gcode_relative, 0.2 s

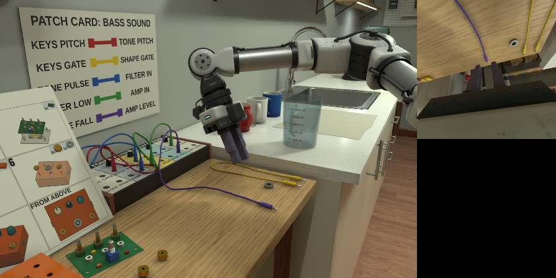R 657 -111 71, -46 6 -89, -10 -100 -1, 23. Base. Camera 339 546 342, 50 -81 -30, -85 -52 0

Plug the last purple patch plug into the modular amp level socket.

G91 G1 X-15.1 Y7.3 Z-24.8 A0.8 B9.0 C0.0 S22.6
